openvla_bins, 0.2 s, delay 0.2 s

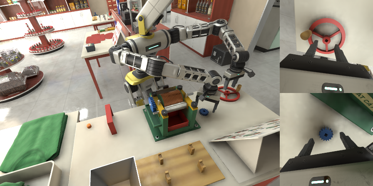R 384 86 805, 11 77 63, -83 -28 48, 86. L 583 -42 891, 11 77 63, -95 27 -17, 54. Base. Camera 661, -11 -77 -63

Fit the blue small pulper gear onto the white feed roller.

129 140 136 128 128 128 157 128 128 128 128 128 128 125 128 128 128
